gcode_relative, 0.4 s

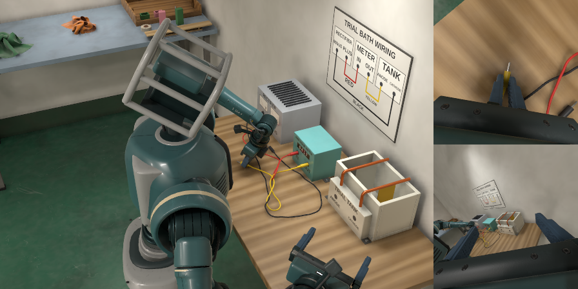R 337 -357 437, 60 80 -7, 78 -60 -16, 110. L 271 478 16, -30 23 -93, 62 79 -1, 11. Base. Camera 43 -1089 1250, 6 81 -59, 100 -9 -2

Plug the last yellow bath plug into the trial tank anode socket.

T2 G91 G1 X4.6 Y-5.4 Z21.2 A0.0 B0.0 C-3.2 S0.0
